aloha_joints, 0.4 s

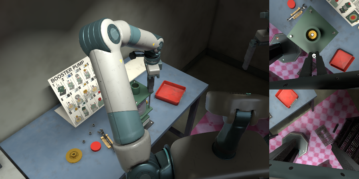R joints 147 55 -114 108 -53 104 -130, 455 -346 418, 1 0 -100, 0 -100 0, 128. L joints 148 15 -145 109 -36 55 138, 529 122 270, 0 0 -100, 100 0 0, 12. Torso joints 618. Base. Camera -313 318 1088, 71 -10 -69, -14 -99 0
[2.580, 0.256, -2.522, 1.909, -0.625, 0.966, 2.412, 0.09, 2.570, 0.965, -1.986, 1.877, -0.932, 1.821, -2.265, 1.00, 0.618, 0.000, 0.000, 0.000]

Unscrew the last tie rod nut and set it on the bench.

[2.576, 0.258, -2.519, 1.910, -0.632, 0.966, 2.486, 0.00, 2.570, 0.965, -1.986, 1.877, -0.932, 1.820, -2.265, 1.00, 0.618, 0.000, 0.000, 0.000]
